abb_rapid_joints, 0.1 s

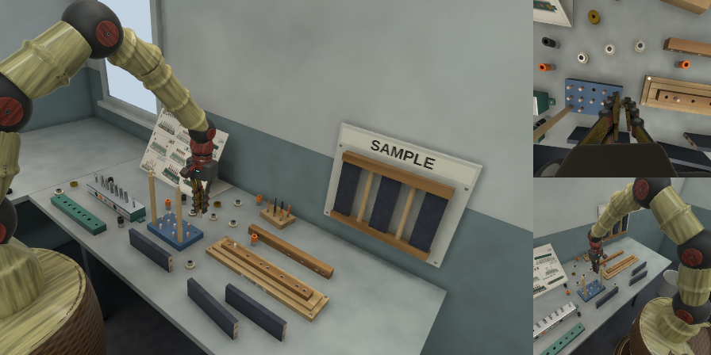R joints 10 21 29 90 1 40 -11, 603 -101 134, 0 1 -100, 0 -100 -1, 9. Torso joints 250. Base. Camera -219 -688 812, 80 35 -48, 44 -89 9
MoveAbsJ [10.4,20.9,28.8,90.1,0.9,39.8,-10.8], vmax, fine, tool0;
g_MoveTo 8.7;
Set_torso [249.7];
Set_base [0.0,0.0,0.0];

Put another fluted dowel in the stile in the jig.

MoveAbsJ [15.8,21.6,28.3,89.0,0.2,41.0,-22.2], vmax, fine, tool0;
g_MoveTo 6.1;
Set_base [0.0,0.1,0.0];
